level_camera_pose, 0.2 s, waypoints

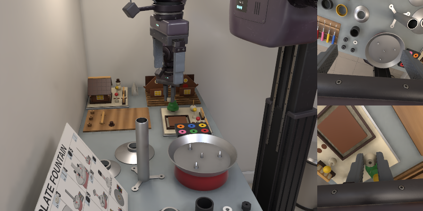R 45 560 1233, 0 100 0, -88 0 47, 21. L 20 239 688, 0 100 0, -36 0 93, 110. Base. Camera 665, 0 43 90, 100 0 0
R511640558500600500412500547021 L505560422500600500464500593110 B500500500

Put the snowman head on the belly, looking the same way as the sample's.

R518638561500600500439500579017
